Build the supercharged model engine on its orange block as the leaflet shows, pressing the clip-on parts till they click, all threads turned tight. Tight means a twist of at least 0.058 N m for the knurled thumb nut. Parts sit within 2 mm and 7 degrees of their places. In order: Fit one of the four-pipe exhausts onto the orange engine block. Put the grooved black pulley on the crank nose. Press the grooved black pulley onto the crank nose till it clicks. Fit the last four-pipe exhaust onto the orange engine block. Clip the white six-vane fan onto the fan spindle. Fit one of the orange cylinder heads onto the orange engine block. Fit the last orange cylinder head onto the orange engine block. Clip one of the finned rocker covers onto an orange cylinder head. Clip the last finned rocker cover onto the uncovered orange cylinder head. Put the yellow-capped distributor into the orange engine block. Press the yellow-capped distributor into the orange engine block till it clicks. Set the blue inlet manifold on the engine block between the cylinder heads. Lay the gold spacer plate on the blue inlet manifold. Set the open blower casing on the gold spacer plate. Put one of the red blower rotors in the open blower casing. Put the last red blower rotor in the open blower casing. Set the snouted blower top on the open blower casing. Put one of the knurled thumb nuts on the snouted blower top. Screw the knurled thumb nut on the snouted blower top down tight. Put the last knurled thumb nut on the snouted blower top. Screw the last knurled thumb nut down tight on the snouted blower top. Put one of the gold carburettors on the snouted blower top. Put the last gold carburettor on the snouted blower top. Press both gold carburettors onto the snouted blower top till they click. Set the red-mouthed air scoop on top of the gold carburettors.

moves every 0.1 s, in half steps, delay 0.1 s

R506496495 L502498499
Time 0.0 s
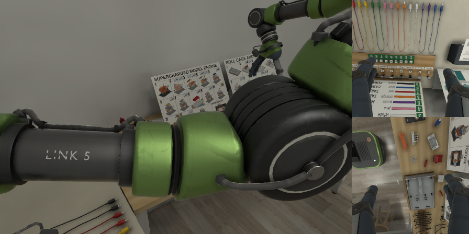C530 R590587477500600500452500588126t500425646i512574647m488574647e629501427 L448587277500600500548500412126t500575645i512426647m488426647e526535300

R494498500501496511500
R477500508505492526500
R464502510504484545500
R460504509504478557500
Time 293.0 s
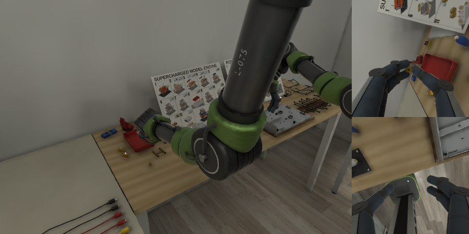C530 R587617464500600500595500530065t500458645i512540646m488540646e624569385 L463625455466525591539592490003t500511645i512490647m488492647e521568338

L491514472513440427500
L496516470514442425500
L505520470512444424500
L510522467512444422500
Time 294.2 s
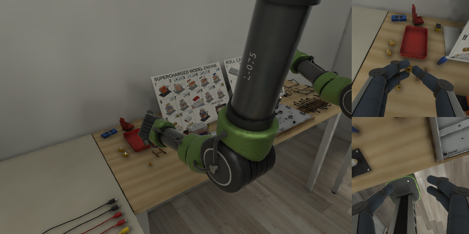C530 R587617464500600500595500530065t500458645i512540646m488540646e624569386 L471636442460573556579497561003t500511645i512490647m488492647e525569332

hold
L505500497
hold
hold
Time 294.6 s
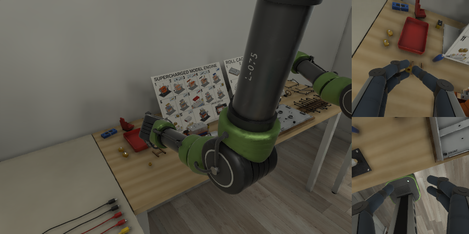C530 R587617464500600500595500530065t500458645i512540646m488540646e624569386 L473636441465576554575488565003t500511645i512490647m488492647e525569331

hold
R501488498e500490500 L501488498e499490504
R501472498e500472500 L501472498e499472504
R501452498e500454500 L501452498e499454502
R501438498e499444502 L501438498e499444502
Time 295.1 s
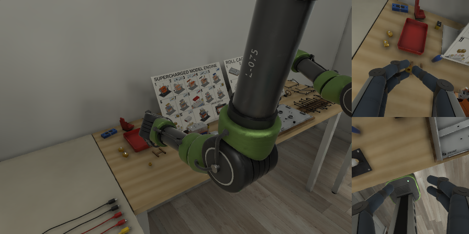C530 R587615464500600500595500530065t500458645i512540646m488540646e624568386 L473634441465576554575488565003t500511645i512490647m488492647e525568331

R501434496e499440502 L501432498e499440502
R501440496e499440502 L501438498e497440503
R501454498e500450500 L501454498e497450503
hold
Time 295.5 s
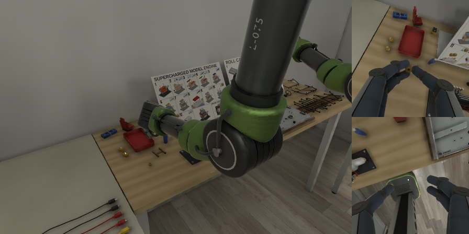C530 R587606464500600500595500530065t500458645i512540646m488540646e624559385 L473624441465576554575488565003t500511645i512490647m488492647e525559331

hold
hold
hold
hold
hold
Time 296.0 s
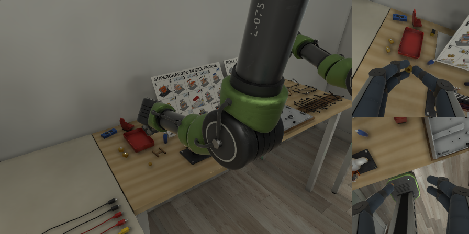C530 R587604464500600500595500530065t500458645i512540646m488540646e624556385 L473622441465576554575488565003t500511645i512490647m488492647e525555331

L523486507491498489500
L547472516481494480500
L573454521469490470500
L587444521462482466500
L597446518459472463500
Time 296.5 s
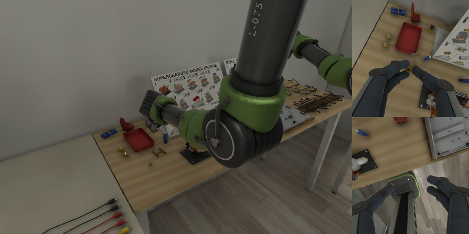C530 R587603464500600500595500530065t500458645i512540646m488540646e624556385 L478620443470583548573487567003t500511645i512490647m488492647e525555332

L603456518459462463500
L611474520460452465500
L618486524462444466500
L628496531466440467500
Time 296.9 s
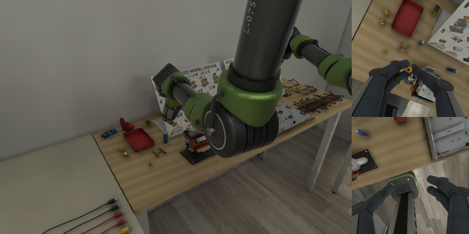C530 R587604464500600500595500530065t500458645i512540646m488540646e624556386 L494613446481595524558491581003t500511645i512490647m488492647e525554337

L633500537472438469500
L628504540479442471500
L614506538486448477500
L582518526492464483500
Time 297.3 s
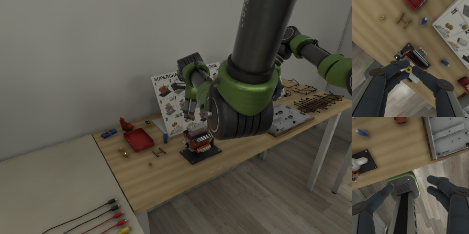C530 R587604464500600500595500530065t500458645i512540646m488540646e624556385 L516613451495600502526499597003t500511645i512490647m488492647e527552348

L550530515496478491500
L524528505
hold
hold
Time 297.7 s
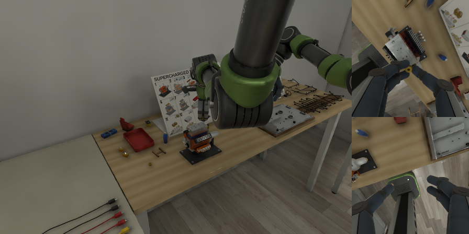C530 R587604464500600500595500530065t500458645i512540646m488540646e624556385 L524617454500600499514501599003t500511645i512490647m488492647e528551351

hold
L501500498
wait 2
L499502498502500501500
L499504496504500501500
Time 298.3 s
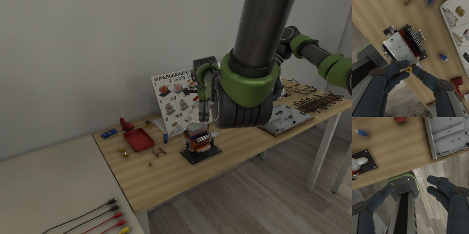C530 R587604464500600500595500530065t500458645i512540646m488540646e624556385 L525618454500600499513501599003t500511645i512490647m488492647e528551351

L499508496
L499510496
L501510498
L501510498
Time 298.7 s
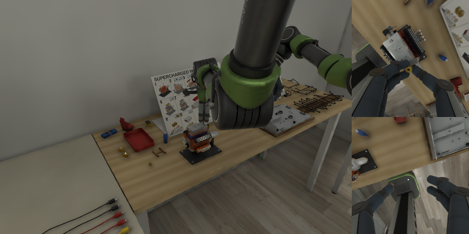C530 R587604464500600500595500530065t500458645i512540646m488540646e624556385 L525619454500600501513499599003t500511645i512490647m488492647e528552350

L501508498
L501506498
hold
Lt500496499i500506498
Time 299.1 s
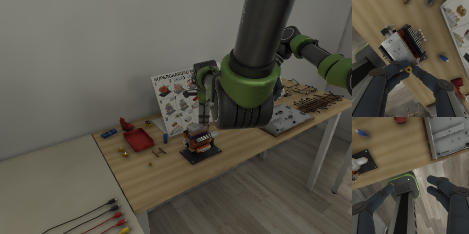C530 R587604464500600500595500530065t500458645i512540646m488540646e624556385 L525621454500600501513499599003t500511645i512490647m488492647e528552351

hold
hold
L501500498502536501500t500493497i500508497m500506498
L501502496504574499500t500491496i500508496m500507497
L501502496502610499500t500494497i500506497m500504498
